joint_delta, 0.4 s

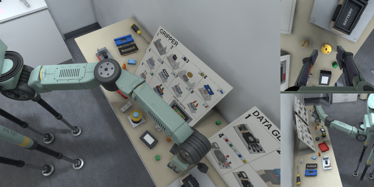R joints 9 100 98 55 77 90 -13, 763 -394 52, -1 0 -100, -77 -64 0, 56. Torso joints 618. Base. Camera 593 -457 784, 12 48 -87, 97 -23 0

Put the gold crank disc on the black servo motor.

R496499501506504493499500 B500500500
